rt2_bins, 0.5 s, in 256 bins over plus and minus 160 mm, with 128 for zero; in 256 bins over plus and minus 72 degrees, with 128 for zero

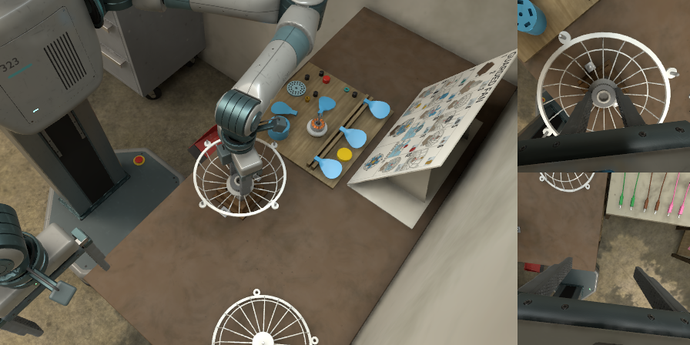R 508 -269 236, 0 0 -100, 0 -100 0, 128. L 529 143 79, 0 0 -100, 90 -43 0, 47. Base. Camera 841 -210 952, -29 40 -87, 78 63 3

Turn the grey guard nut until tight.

0 128 128 128 128 128 128 0 128 128 127 128 128 24 179 128 128 128
